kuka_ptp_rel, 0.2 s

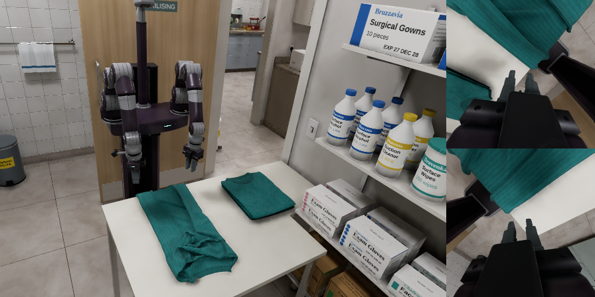R joints 0 31 24 104 9 24 -74, 410 -178 956, -5 6 -100, 91 -41 -7, 24. L joints -12 19 48 85 8 31 -59, 414 97 957, -5 -6 -100, -89 -45 7, 24. Torso joints 799. Base. Camera 1596 -488 1815, -73 48 -48, 49 86 10

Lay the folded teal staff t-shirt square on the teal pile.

R: PTP_REL {A1 0.70, A2 0.55, A3 -0.48, A4 -1.98, A5 0.21, A6 0.92, A7 -7.56}
L: PTP_REL {A1 0.31, A2 1.05, A3 -0.95, A4 -2.02, A5 -0.97, A6 1.07, A7 -6.79}
